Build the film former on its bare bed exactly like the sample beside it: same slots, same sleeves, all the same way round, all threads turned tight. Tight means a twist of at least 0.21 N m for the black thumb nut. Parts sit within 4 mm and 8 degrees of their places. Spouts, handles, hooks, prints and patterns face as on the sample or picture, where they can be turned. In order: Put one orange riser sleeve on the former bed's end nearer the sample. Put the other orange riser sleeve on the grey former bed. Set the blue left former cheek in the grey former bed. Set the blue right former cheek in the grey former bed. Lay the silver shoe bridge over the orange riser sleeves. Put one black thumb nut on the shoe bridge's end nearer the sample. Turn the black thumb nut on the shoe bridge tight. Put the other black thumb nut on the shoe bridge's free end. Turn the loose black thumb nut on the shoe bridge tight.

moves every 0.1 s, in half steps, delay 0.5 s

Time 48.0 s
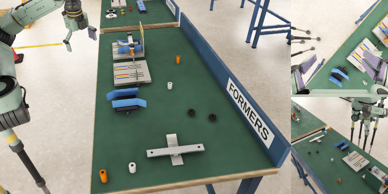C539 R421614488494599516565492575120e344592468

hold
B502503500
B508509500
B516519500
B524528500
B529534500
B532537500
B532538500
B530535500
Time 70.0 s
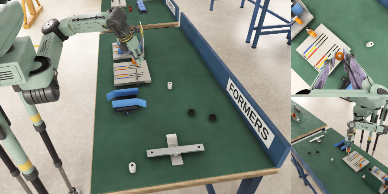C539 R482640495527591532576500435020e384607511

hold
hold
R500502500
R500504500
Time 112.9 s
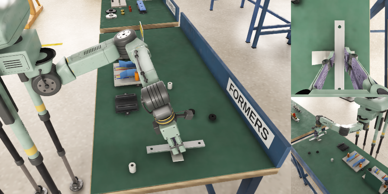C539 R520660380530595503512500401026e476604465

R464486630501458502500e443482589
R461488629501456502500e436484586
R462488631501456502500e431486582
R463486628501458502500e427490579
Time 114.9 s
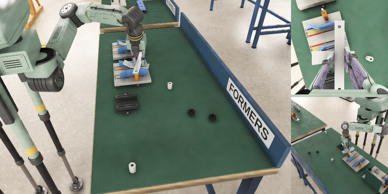C539 R483639501502595530600500494026e403593525

R498536508
R500530500
R500522500
R502512499
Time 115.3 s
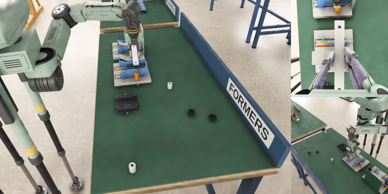C539 R478642517497595530599500512026e395595526

hold
hold
hold
hold
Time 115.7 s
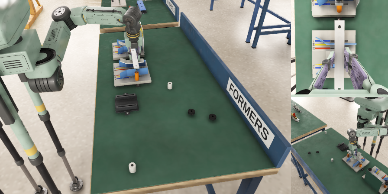C539 R478647518496595531599500513026e395598527

R498502501
R498504501500498500500
R497508499
R499510498
R500510500
R500510500
R500510500
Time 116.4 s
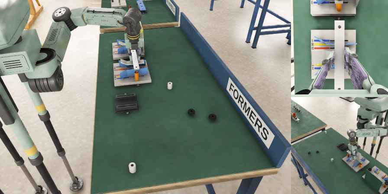C539 R478649518496595530599500513026e395599527

R500510500
R500510500
R500510500
R500510500
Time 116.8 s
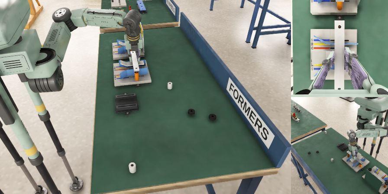C539 R478651518496595530599500514026e395600528

R500510500e502496499
hold
R500502500
hold
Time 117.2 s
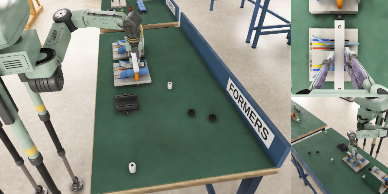C539 R478653518496595530599500513026e395601528

hold
R500502500500500500530
hold
hold
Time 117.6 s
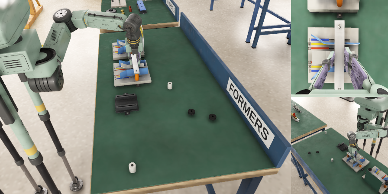C539 R478654518496595530599500513026e395600528

hold
hold
hold
hold
hold
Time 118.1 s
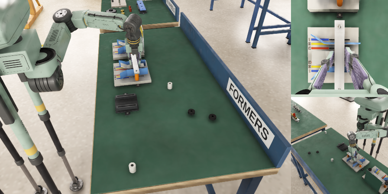C539 R478655518496595530599500513037e395601528

R500496500
R500492500
R502476499500498500500
R501456497
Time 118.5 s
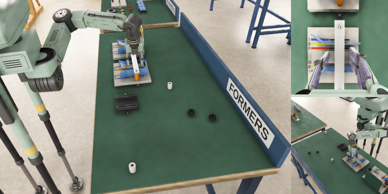C539 R478655518496595530599500513056e395601528

R509444487499494498500
R521446473498488497500
R537462453496478493500e547472484
R552482429494468490500e566476482
R565500412492458488500e581484479
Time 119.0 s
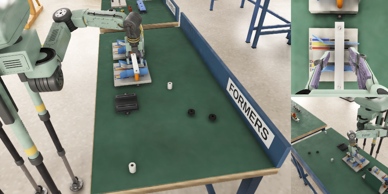C539 R478651518496595530599500514056e395600528

R572512405492454488500e591492475
R574518401491452486500e593496472
R577518397491450486500e595498466
R577516397490450488500e591498461
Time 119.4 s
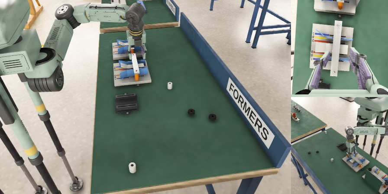C539 R485642509496596527596496529056e404594525

R578518396490450488500e590502455
R576518400491450489500e588508451
R575518398489450490500e584508446
R573516399489452490500e580508442
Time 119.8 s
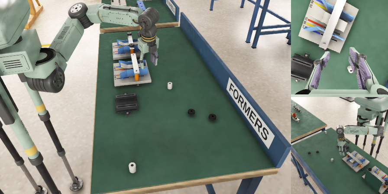C539 R500645489496598521580490559056e423592519

R576516400490452492500e576512437
R574518401489450493500e576516433
R576518400489450493500e571518429
R568522409490454495500e563520432
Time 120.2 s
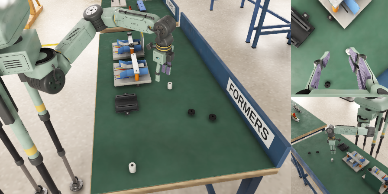C539 R516648468497599513554491584056e442593509

R559526422492462495500e553522438
R546528442493470497500e538522455
R532528461496480498500e524520471
R518524479498488497500e513514487
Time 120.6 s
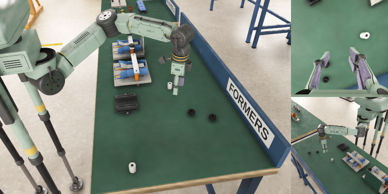C539 R531652447498600505521496598056e458596495

R507514493e505506497
R502506499
R500502500
hold
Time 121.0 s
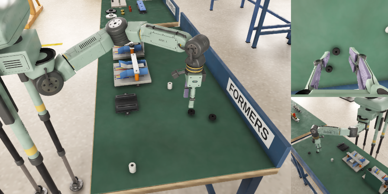C539 R541657434499600500499500600056e467600484

hold
hold
R500504500498500501488
R500510500
